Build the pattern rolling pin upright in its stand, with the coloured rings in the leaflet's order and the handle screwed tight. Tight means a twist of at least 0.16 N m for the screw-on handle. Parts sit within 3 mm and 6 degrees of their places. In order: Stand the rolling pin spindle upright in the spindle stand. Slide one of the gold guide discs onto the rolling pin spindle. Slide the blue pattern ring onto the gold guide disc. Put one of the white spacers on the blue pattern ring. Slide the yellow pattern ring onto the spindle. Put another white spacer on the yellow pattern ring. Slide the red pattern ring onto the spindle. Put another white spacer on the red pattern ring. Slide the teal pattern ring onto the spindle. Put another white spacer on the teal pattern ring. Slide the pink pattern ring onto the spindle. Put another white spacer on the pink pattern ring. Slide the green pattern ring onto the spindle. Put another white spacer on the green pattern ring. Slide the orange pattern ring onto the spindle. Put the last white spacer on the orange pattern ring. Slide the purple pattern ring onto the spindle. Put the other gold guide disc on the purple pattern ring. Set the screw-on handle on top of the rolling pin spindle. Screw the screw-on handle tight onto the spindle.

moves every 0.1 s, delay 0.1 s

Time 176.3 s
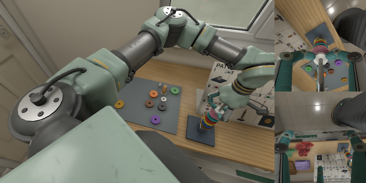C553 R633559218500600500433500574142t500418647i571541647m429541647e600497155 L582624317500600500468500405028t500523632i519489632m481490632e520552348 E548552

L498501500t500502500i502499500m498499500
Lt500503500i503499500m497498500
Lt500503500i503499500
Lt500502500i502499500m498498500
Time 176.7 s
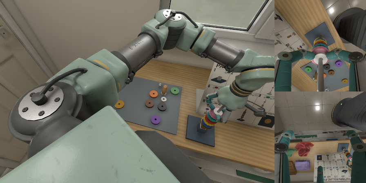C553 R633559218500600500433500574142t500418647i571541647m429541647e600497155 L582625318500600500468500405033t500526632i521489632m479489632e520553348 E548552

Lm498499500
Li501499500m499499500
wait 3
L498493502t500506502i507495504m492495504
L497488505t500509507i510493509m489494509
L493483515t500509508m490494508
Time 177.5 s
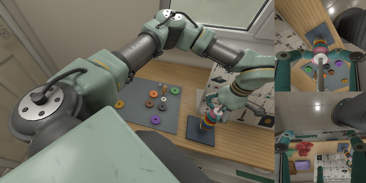C553 R633559218500600500433500574142t500418647i571541647m429541647e600497155 L582624318500600500468500405045t500530634i526485634m474485634e520552348 E548552

L489483526
L483486542t500504503i502499501
L479492553500499500500t500502500
L476500561500497500500t500501500
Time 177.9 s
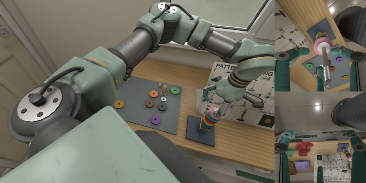C553 R633559218500600500433500574142t500418647i571541647m429541647e600497155 L580620325500600500468500405061t500538641i533480641m466481641e515549351 E548552

L476507563500494500500t500499499
L476514562500492500500
L476519561500490500500t500501500
L476523560500489500500
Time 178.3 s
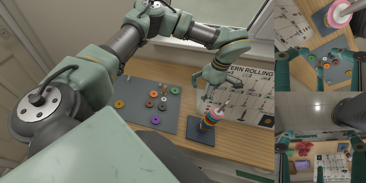C553 R633559218500600500433500574142t500418647i571541647m429541647e601497155 L572622347500600500474500403061t500538640i534480641m466480641e502550358 E548552

L477526559500488500500
L478531556501489500500
L479536553501491500500
L481544546501492500500
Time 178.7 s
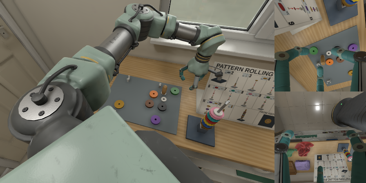C553 R633559218500600500433500574142t500418647i571541647m429541647e601497155 L565632367500600499487499401062t500539641i534480641m466480641e496556360 E548552

L484550538501492500500
L488552527501493499500
L492550518501495499500
L495547511
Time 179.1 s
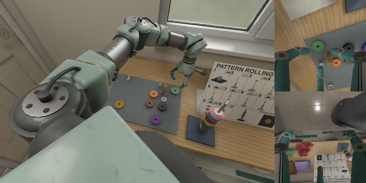C553 R633559218500600500433500574142t500418647i571541647m429541647e601497154 L560646378499600500495500400062t500539641i534480641m466480641e496564360 E548552

L497543506
L497535503500499500500
L498525500
L498513500
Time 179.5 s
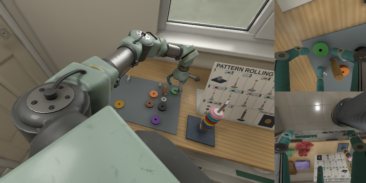C553 R633559218500600500433500574142t500418647i571541647m429541647e601497154 L559661381500600500497500400062t500539641i534480641m466480641e499574356 E548552

L499505499
hold
hold
hold
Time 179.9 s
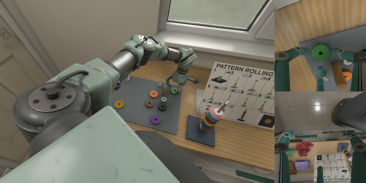C553 R633559218500600500433500574142t500418647i571541647m429541647e601497155 L559665381500600500497500400062t500539641i534480641m466480641e500576355 E548552

hold
L498505499
L497511498501500500500
L497516498
L498515498t500498498i497502496m503502496
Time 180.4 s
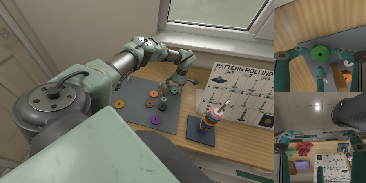C553 R633559218500600500433500574142t500418647i571541647m429541647e601497155 L559668381500600500497500400062t500539641i534480641m466480641e500578355 E548552

L498512499t500497499i498502500m502501500
L499509499t500495499i494503499m506503499
L499506500500500499500t500497497i498501496m502501496
L499503499t500498498i499500499m501501499
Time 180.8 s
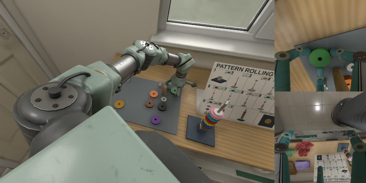C553 R633559218500600500433500574142t500418647i571541647m429541647e601497155 L559672381500600500497500400053t500535639i529483639m471483639e502581353 E548552

L498502499t500499501i497502499m502502499
Lt500497502i494504500m506504500
Lt500495499i492505496m508505496
Lt500495498
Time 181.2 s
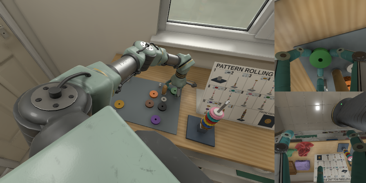C553 R633559218500600500433500574142t500418647i571541647m429541647e601497155 L559672381500600500497500400050t500534639i528484638m472484638e502581353 E548552

Lt500494497m506503496
hold
Lt500495498
hold
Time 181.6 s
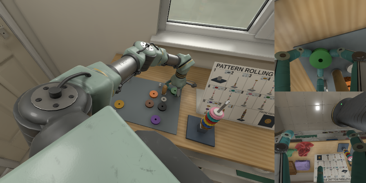C553 R633559218500600500433500574142t500418647i571541647m429541647e601497155 L559672381500600500497500400050t500534637i528484636m472484636e502581353 E548552

hold
L498494500
L498486500
L498473500
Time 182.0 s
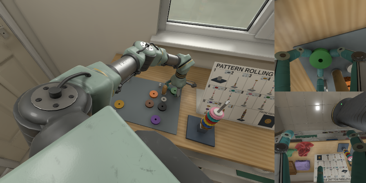C553 R633559218500600500433500574142t500418647i571541647m429541647e601497155 L559672381500600500497500400050t500534637i528484636m472484636e501581353 E548552

L499462499
L497455496e486475513
L495452491
L491450481
